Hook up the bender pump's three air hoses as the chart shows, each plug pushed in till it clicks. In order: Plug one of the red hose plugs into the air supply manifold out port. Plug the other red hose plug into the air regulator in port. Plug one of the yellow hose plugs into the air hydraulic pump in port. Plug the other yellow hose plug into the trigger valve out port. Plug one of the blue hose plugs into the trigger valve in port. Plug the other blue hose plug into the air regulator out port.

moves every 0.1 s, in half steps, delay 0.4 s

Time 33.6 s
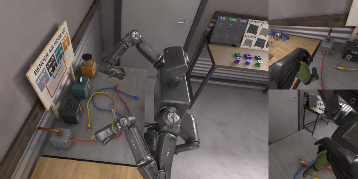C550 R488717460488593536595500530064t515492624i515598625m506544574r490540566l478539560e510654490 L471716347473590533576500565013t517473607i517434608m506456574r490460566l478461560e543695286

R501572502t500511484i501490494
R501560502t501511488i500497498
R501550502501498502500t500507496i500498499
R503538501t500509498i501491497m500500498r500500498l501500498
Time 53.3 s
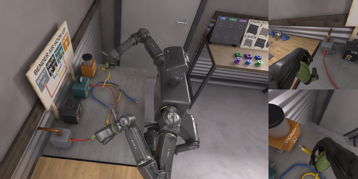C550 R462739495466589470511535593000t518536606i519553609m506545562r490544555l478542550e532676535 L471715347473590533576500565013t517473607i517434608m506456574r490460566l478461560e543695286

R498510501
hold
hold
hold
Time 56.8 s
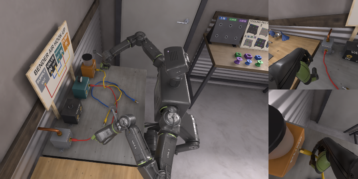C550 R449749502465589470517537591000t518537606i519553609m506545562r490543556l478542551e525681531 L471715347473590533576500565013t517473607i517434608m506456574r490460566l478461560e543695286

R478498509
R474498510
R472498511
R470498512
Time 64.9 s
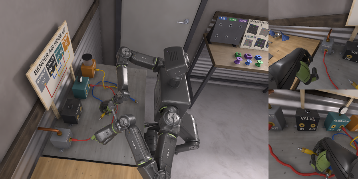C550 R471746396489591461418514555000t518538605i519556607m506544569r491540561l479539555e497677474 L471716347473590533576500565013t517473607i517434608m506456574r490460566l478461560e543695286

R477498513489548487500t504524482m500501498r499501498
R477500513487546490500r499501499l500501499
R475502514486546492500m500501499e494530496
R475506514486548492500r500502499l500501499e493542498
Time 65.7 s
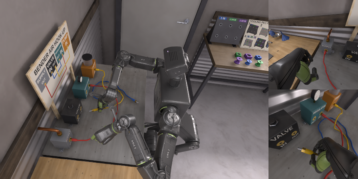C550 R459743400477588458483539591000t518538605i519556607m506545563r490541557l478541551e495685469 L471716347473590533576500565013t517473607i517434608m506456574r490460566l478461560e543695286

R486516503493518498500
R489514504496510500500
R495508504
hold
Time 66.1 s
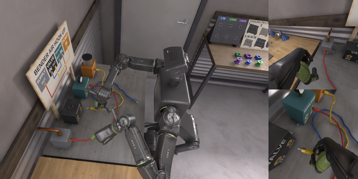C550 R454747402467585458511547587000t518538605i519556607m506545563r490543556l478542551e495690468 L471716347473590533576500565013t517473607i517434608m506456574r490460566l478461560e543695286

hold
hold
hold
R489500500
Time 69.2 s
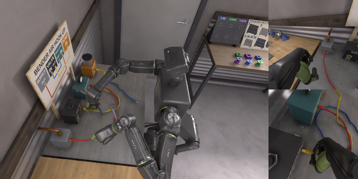C550 R441749401468585458518549585000t517539605i519556607m506545563r490543556l478542551e495692461 L471715347472590533576500565013t517473607i517434608m506456574r490460566l478461560e543695286

R468498512
R466498511
hold
hold
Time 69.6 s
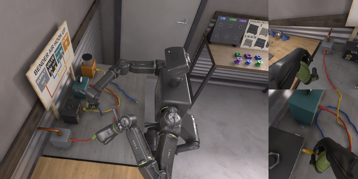C550 R441749401469585458518549585000t517539605i519557607m506545563r490543556l478542551e495693460 L472715347472590533576500565013t517473607i517434608m506456574r490460566l478461560e543695286

Rt507523484
hold
Rt507523484
R478496509
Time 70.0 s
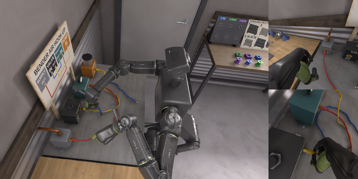C550 R440749401468585458519549585000t515540604i519557607m506545563r490543556l478542551e495693459 L472715347472590533576500565013t517473607i517434608m506456574r490460566l478461560e542695286

R481496507t506520487i505479486m500500501r500500501l500500501
R486496508t504508496i502491494m500499505r500499504
R490496508t503493502i499504500m500499506r500497506l501498505
R494496507t503488502i499509501m500498508r500499505l501498507
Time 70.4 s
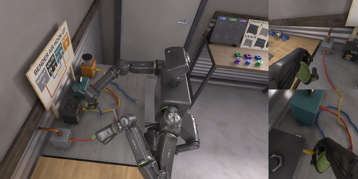C550 R439749402468585458519549585000t515540604i519557607m506545563r490543556l478542551e495693459 L472715347472590533576500565013t517473607i517434608m506456574r490460566l478461560e543695286

R498498505t504487502i499510500m500500504
Rt502489501i499508500r500500502
R511482506500498500500t500497500i499502500m500501504r500500502l500500502
R518460512503496501500t499501500i500499500r500500502
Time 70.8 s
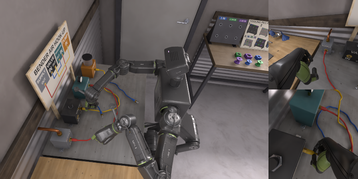C550 R439749402467585458518549585000t515537605i518559607m506544568r490541561l478540554e495692461 L471715347473590533576500565013t517473607i517434608m506456574r490460566l478461560e543695286

R526448511505482502500m500500503r500500502
R534444504510464503500r500500502
R537448503515452505500
R537458512516448507500
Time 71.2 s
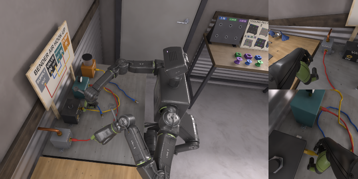C550 R439746403468585458518549585015t518526607i517568608m506544572r490541564l479539559e495690463 L471716347473590533576499565013t517473607i517434608m506456574r490460566l478461560e543695286

R531470525514446508500
R521478539513446510500
R515484545511446511500
R511488545509446513500
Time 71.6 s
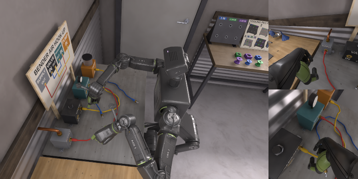C550 R447735404477587457491542590012t517528607i517567607m506544574r490541566l479539559e496682470 L471715347473590533576500565013t517473607i517434608m506456574r490460566l478461560e543695286

R508492544509446513500
R508494544508446514500
R507494545506446515500
R505494547504446516500
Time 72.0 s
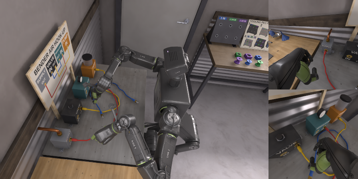C550 R451732411486590458456533584012t517528607i517567607m506544574r490541566l479539559e497679481 L471716347473590533576499565013t517473607i517434608m506456574r490460566l478461560e543695286

R504496550502446516500
R504498550499446515500
R504498550498446516500
R506498554496446517500
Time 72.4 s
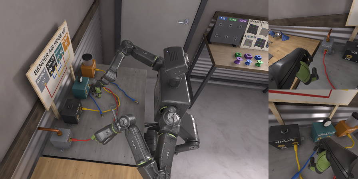C550 R452731421494591459422522559012t517528607i517567607m506544574r490541566l479539559e502679498 L471716347473590533576499565013t517473607i517434608m506456574r490460566l478461560e543695286

R506498555495448515500
R505496556495454510500
R505496556495464508500
R505496556497476508500
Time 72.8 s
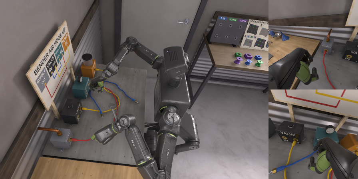C550 R453730433501590457402509517012t517528607i517567607m506544574r490541566l479539559e513685521 L471716347473590533576499565013t517473607i517434608m506456574r490460566l478461560e543695286

R505498541498486505500
R503498518
hold
hold
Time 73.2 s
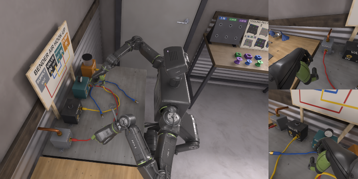C550 R454730443507589455401502488012t517528607i517567607m506544574r490541566l479539559e521689530 L471715347473590533576500565013t517473607i517434608m506456574r490460566l478461560e543695286

hold
hold
hold
R504500500
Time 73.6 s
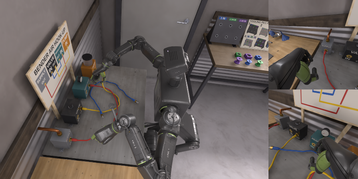C550 R454730449508588454402499482012t517528607i517567607m506544574r490541566l479539559e525691534 L471715347473590533576500565013t517473607i517434608m506456574r490460566l478461560e543695286

hold
hold
hold
B498502506
B494508521
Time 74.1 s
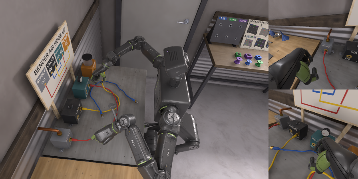C550 R454730448508588454402499482012t517528607i517567607m506544574r490541566l479539559e525691534 L471715347473590533576500565013t517473607i517434608m506456574r490460566l478461560e543695286

B488514539
R507494491502500499500 B483519552
B481521556
R505496496 B483520552
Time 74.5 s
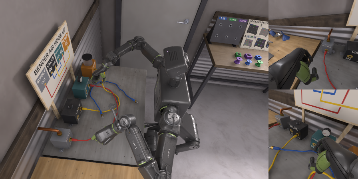C550 R454730447509588454402500481012t517528607i517567607m506544574r490541566l479539559e525691533 L472716345472591532575500566013t517473607i517434608m506456574r490460566l478461560e544695285

B487515541
B493508523
hold
hold
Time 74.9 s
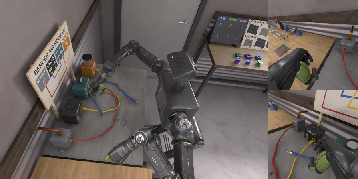C550 R460729413517589457407500464012t517528607i517567607m506544574r490541566l479539559e512691511 L495715317467590527563500578013t517473607i517434608m506456574r490460566l478461560e577695271

hold
hold
hold
hold
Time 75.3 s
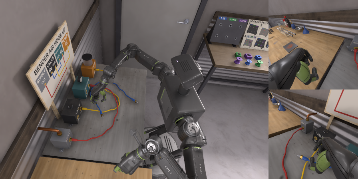C550 R461730408519589457408500460012t517528607i517567607m506544574r490541566l479539559e510691506 L500715313466590526560500580013t517473607i517434608m506456574r490460566l478461560e583695269

hold
hold
hold
hold
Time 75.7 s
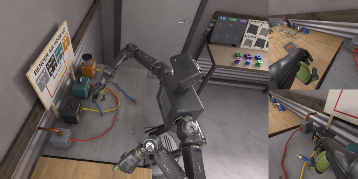C550 R461730407519589458408500460012t517528607i517567607m506544574r490541566l479539559e510691506 L500716312466590526559499580013t517473607i517434608m506456574r490460566l478461560e584695269

R505522496494498511500
R506544489487498522500
R508550488484496525500
R507544491484496525500
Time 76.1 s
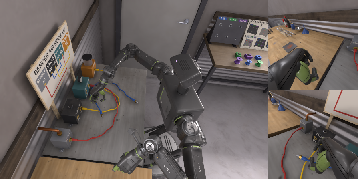C550 R461730407519589458408500460012t517528607i517567607m506544574r490541566l479539559e510691506 L500716312466590526559500580013t517473607i517434608m506456574r490460566l478461560e584695269

R507540491486496520500
R506530493491498514500
R505516496
R502504499499500503500
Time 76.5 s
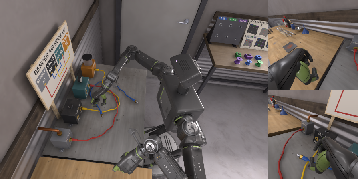C550 R461740404505586449411480459012t517528607i517567607m506544574r490541566l479539559e513700509 L500715312466590526559500580013t517473607i517434608m506456574r490460566l478461560e584695269

hold
hold
hold
hold
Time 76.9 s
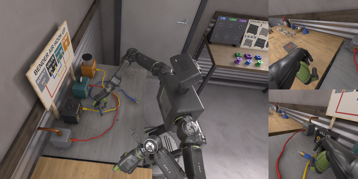C550 R462745403500583445413473459012t517528607i517567607m506544574r490541566l479539559e513705510 L500715312466590526559500580013t517473607i517434608m506456574r490460566l478461560e584695269

hold
R501496502
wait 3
R499508498498500505500t500501499i500498499
R499520496495498508500t501507497i501493497m500500498r500500498l500500499
R499526498495498508500t500502499i500497499m500500499r500499500l500499500
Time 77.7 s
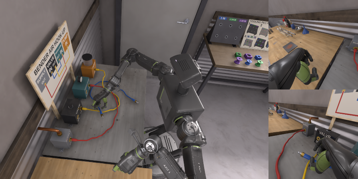C550 R462744403500583445413472459012t517528607i517567607m506544574r490541566l479539559e513705510 L500716312466590526559500580013t517473607i517434608m506456574r490460566l478461560e584695269

R500524500496500506500t501509497i501492497m500500498r500500498l500500498
R503520501t500500501i500499501m500500501r500500501l501500500
R503512501t501505499i501494499m500500498r500500498l501501498
R501506502t500494503i499505503m500500502r500500502l500500502
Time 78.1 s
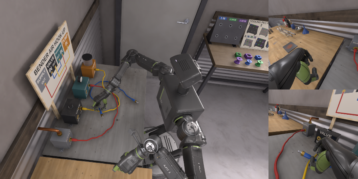C550 R461748402496582443415467459006t518532605i518562606m506544573r490541565l478539559e514709510 L500716312466590526559500580013t517473607i517434608m506456574r490460566l478461560e584695269

Rt499494502
Rt499492503l500500502
R503498501t500497501
Rt500501500
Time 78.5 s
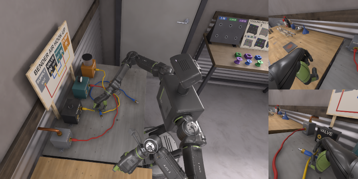C550 R461751402495581442415466460001t518535605i519559606m506543572r490540564l479540558e515712510 L500715312466590526559500580013t517473607i517434608m506456574r490460566l478461560e584695269

hold
hold
R503500501500498504500t500503500i500499500
R504502499498498507500t501505498i501495498m500500499r500500499l500500499
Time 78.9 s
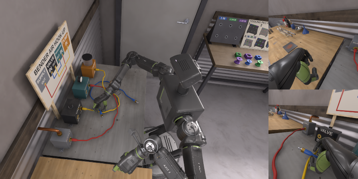C550 R461752402495581442415466460011t517528607i518564608m506544574r490540566l479539560e515712510 L500716312466590526559500580013t517473607i517434608m506456574r490460566l478461560e584695269

Rt500503500i500497500m499500500l500499500
Rt500506497i501494497m500500499r500500498l500500499
Rt500500501i500500501m500500501r500500501l500499500
Rt500502499i500496499m500500499r500500499l500500499
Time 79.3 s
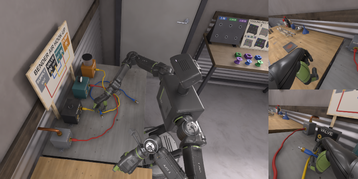C550 R461752402494581442416464459008t517531607i518564608m506544574r490540566l479540560e515712510 L500716312466590526559500580013t517473607i517434608m506456574r490460566l478461560e584695269

Rt501506497i501493497m500500497r500500497l501500497
Rt501507496i502492496r500500497
Rt501505498i501495498m500500497r500500497
Rt500500501i500500501m500500497r500500497l501501498
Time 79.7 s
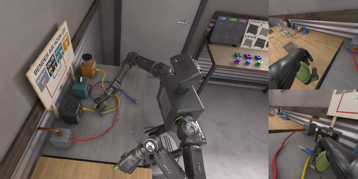C550 R461752402493581441416463459002t518534606i518560607m506543574r490540566l479539559e515714510 L500715312466590526559500580013t517473607i517434608m506456574r490460566l478461560e584695269

Rt499498502i499502502m500500497l500500498
Ri499501501m500500499r500501499l500501499
Rt500499500m500500502r500500502l500500501
Rm500500503l500500503
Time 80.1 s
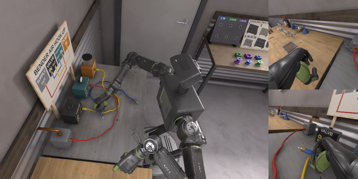C550 R461752402493581441416463459000t518536605i519557606m506543570r490540562l479539556e515714510 L500715312466590526559500580013t517473607i517434608m506456574r490460566l478461560e584695269

R503498501499500503500t500496500i499504500m500500506r500499505l500499505
R503500501494500513500t500497500
R502500499490502523500t500497501m500500502r500500502l500500502e527562504
R504500499488502524500m500500501r499500501e534578500
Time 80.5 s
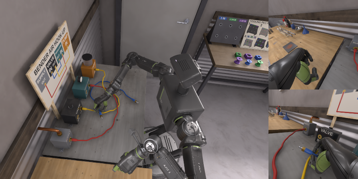C550 R461752402493581441416463459001t517535606i518558607m506543569r491541562l479540555e515714510 L500716312466590526559500580013t517473607i517434608m506456574r490460566l478461560e584695269

R502500499491502521500e536580494
R501502502494502513500
R501500502498502505500
hold
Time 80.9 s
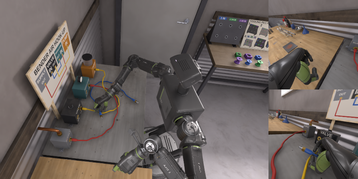C550 R461752401484576437421452462005t517532606i518562607m506543574r491540566l479539560e518720510 L500715312466590526559500580013t517473607i517434608m506456574r490460566l478461560e584695269

hold
hold
R502494499502500495500t499492501i499507500
R500488496505502490500t499491501e485486495
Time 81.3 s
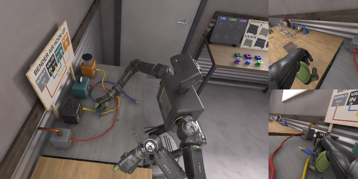C550 R460752401477572435425445465006t518532607i518562607m506543574r490540566l479539560e523731510 L500715312466590526559500580013t517473607i517434608m506456574r490460566l478461560e584695269

R502488493508502482500t499491500e477480490
R505490490512502476500t500495499
R504492488516504470500
R503496486517504468500
R503502486516504468500t501500500
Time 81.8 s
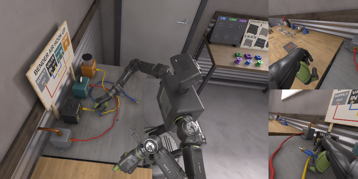C550 R460751401480574436422448464014t517526607i517567608m506543574r490540566l479539560e522729509 L500715312466590526559500580013t517473607i517434608m506456574r490460566l478461560e584695269

R504506488514504471500
R503506492511502479500t501501500
R505506496506500487500t501502500
R504506499t500503500
